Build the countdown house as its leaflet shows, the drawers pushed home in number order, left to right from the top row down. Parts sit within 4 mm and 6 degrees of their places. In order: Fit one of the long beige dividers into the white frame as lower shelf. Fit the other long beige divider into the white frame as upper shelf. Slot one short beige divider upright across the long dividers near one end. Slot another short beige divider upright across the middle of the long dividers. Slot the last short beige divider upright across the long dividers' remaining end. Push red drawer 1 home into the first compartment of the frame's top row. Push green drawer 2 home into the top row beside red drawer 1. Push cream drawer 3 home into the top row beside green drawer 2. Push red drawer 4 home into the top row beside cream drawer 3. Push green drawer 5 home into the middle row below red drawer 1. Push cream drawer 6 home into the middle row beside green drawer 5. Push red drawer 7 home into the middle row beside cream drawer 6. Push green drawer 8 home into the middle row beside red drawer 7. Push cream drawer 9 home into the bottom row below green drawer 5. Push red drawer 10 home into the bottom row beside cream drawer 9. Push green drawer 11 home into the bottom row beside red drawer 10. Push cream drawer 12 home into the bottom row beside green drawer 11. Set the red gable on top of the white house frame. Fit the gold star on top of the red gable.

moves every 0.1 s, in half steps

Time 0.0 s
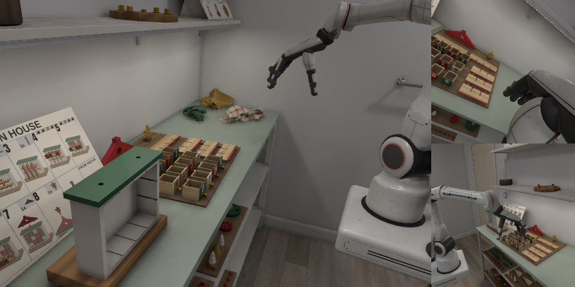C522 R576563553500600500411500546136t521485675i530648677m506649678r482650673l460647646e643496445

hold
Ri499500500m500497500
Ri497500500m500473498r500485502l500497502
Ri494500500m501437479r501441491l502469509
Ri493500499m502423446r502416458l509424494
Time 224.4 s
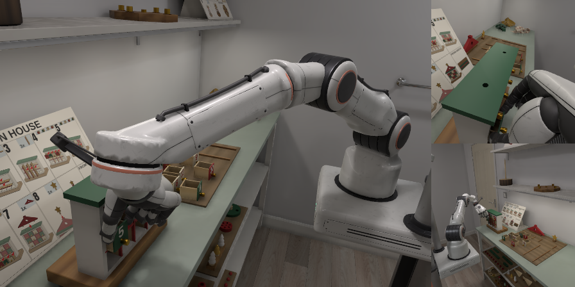C522 R460604386463592513536501593025t521535677i521600678m509564589r486561580l468559572e556530409

R504498500t500499500i500501500
R508498500t500498500i500502500
R514500497t500498500i500502500
R526500497t500496500i500504500
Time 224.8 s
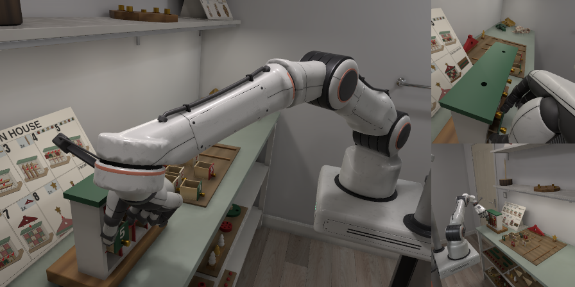C522 R461604386463592513536501593028t521533677i521602678m509564589r486561580l468559572e556529409

R534500499500500502500t500496500i500503500m500499502r500499501l500499501
R533504517502498504500i500501500m500499508r500496504l501498505
R527508533502498506500r500497509l501498504
R515506533502500504500m500500509r500497509l501498508
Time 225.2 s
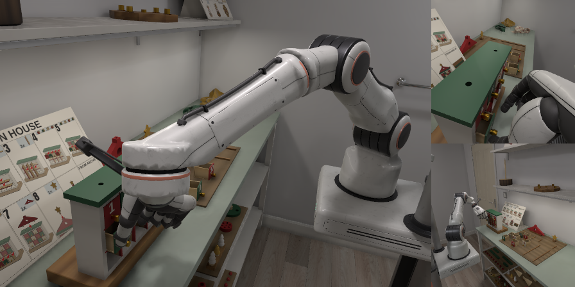C522 R467606389460591514535501594033t521529677i521604678m509563596r486558584l469557576e561520411

R507502524502500502500m499500508r500500504l501499505
R497500514m499499507r500500503l500500504
R486498511502500500500m500500503r500500503l500500502
R478498511m500500502l500500502
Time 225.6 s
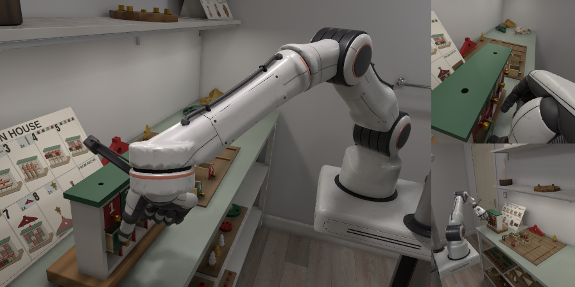C522 R466606392459590514535501594033t521529677i521605678m509562604r486557590l469557581e561519413

R476500511m500500502r500500503l501500502
R484500509l501500502
R490498506l501499501
Rl501499501
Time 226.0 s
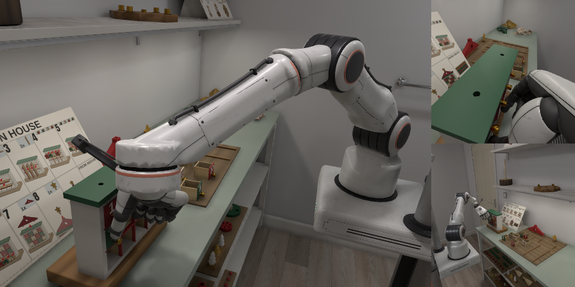C522 R462606394459590515535500594033t521529677i521605678m509562605r486557593l470556584e559521413

hold
hold
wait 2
R502496502
Rt501499500
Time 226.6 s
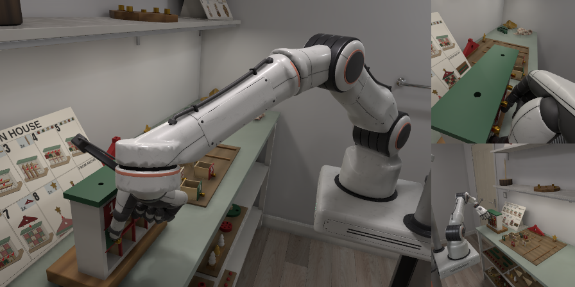C522 R462606394459590515535500594033t521529677i521605678m509562605r486557593l470555584e559521413

hold
hold
R508498500
R516498497
